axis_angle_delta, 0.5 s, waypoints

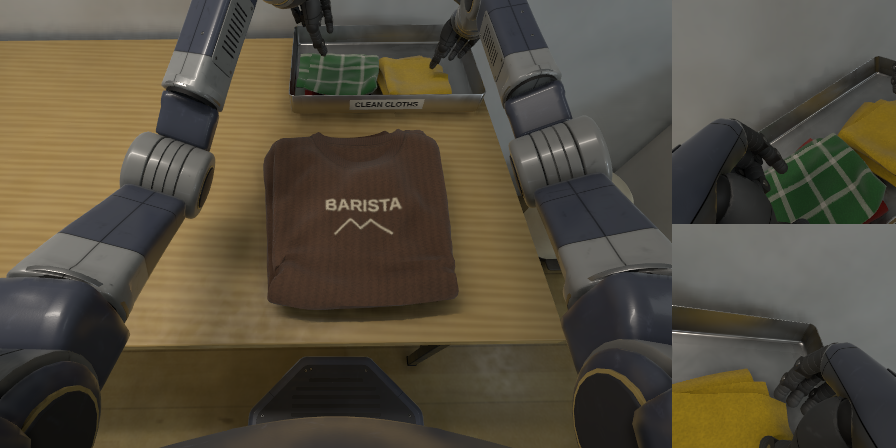R 795 -229 862, 14 24 -96, 89 -46 1, 35, tips 15 22 125, 21 71 125, 4 72 125, -13 71 121, -27 75 109. L 726 19 948, 4 -30 -95, -98 19 -10, 29, tips 15 -16 125, 15 -78 126, 7 -43 74, -10 -40 66, -21 -39 59. Base. Head 0 60. Camera 102 -1 1320, 49 0 -87, 0 -100 0

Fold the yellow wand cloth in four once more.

right position: -1.2 -1.0 -1.2; rotation: -0.26 0.24 0.93 17.7; gripper: 3.6; thumb: 0.0 -0.1 0.0; index: -0.1 0.1 0.0; middle: 0.0 0.1 0.0; ring: 0.0 0.2 0.0; little: 0.0 0.1 0.0
left position: 0.0 0.0 0.0; thumb: 0.0 0.0 0.0; index: 0.0 0.0 0.0; middle: 0.0 0.0 -0.1; ring: 0.0 0.0 0.0; little: -0.1 0.0 0.0
base: 0.0 0.0 0.0
head: -0.1 0.0
